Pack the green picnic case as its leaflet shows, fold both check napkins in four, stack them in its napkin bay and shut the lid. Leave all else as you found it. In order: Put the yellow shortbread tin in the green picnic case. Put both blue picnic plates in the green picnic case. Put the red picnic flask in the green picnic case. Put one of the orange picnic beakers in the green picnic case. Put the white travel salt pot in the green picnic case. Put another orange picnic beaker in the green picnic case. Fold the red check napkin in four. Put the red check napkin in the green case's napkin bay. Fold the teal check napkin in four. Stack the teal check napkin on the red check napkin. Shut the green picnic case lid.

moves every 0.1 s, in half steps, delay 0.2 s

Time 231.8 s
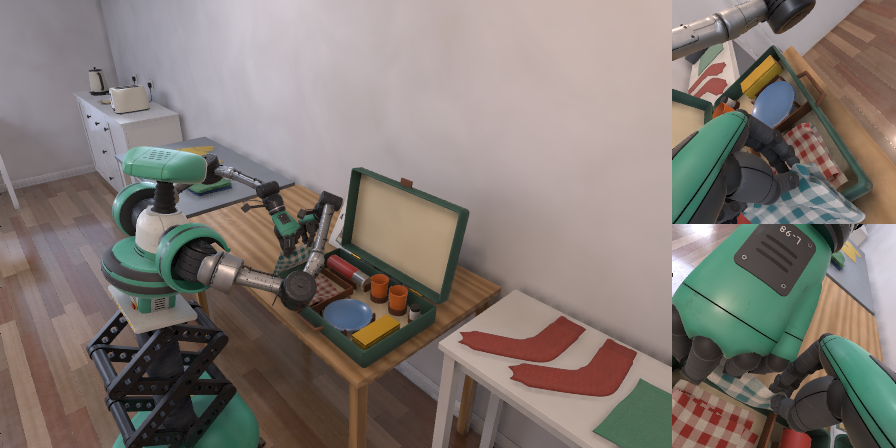C528 R475706596496600497437500578000t515538624i523549625m507551625r490542556l478541551e472695511 L459706582504600504437499577000t515463625i525448625m507450627r490457556l478458551e378657656

R541534451 L538536450e542516457
R538534455 L535538454e536518460
R533536457 L533542457e533522462
R531542463 L528546462e531524463
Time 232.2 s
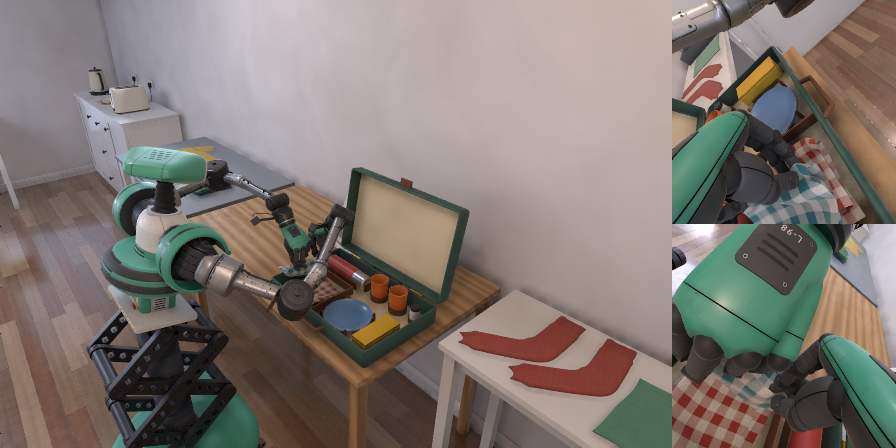C528 R484714585496600497437499578000t515538624i523549625m507551625r490542556l478541551e470696501 L467713572503600504437499577000t515463625i525448625m507450627r490457556l478458551e388659647

R529542468 L526544467e524534468
R525544470 L524546471e520548472
R521542474 L519546475e517554476
R516542479 L516546479499500498500e512556479
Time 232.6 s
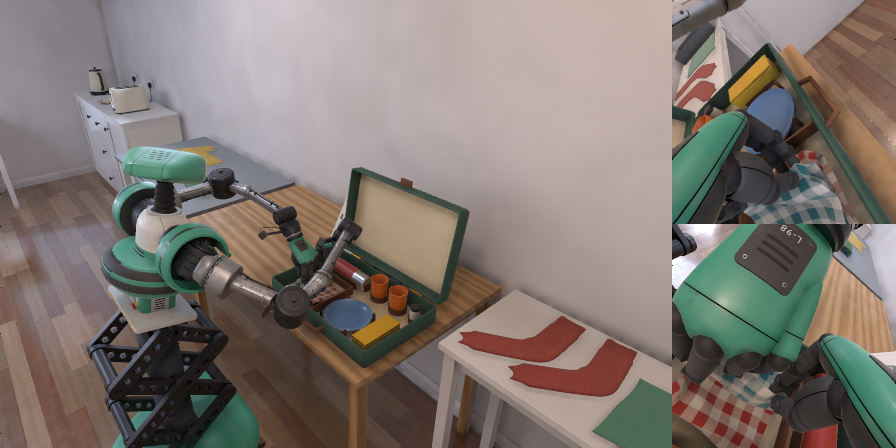C528 R489721578496600497437499578000t514538624i523549625m507551625r490542556l478541551e468697495 L473721566503600504437499577000t515463625i525448625m507450627r490457556l478458551e394665639

R514542484 L515544481e510554480
R514538484r500501500 L514540482i496510495m497516490e506548479
R508526489t503518493i499492496m498493495r500500502l500499501 L508528489t502477490i497504497m498509493r500501502l500501501e503534488
Rt501501499i502509501m499506499r500499504l501498506 L503510496499500498500t501496497i499493500m499494498r500501504l501501503
